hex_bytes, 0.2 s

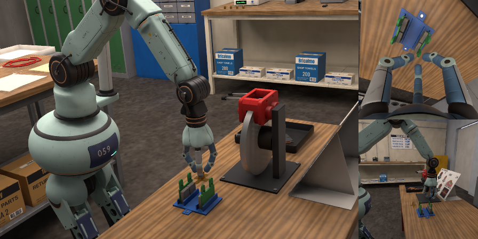R 6 615 1158, 0 100 1, 83 0 -56, 22, tips 0 -19 146, 16 9 147, -17 9 147. Base. Camera 749, -3 36 93, 100 10 0

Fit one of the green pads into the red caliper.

7B98267FD800800800D8A800800800800800800800800800800800800
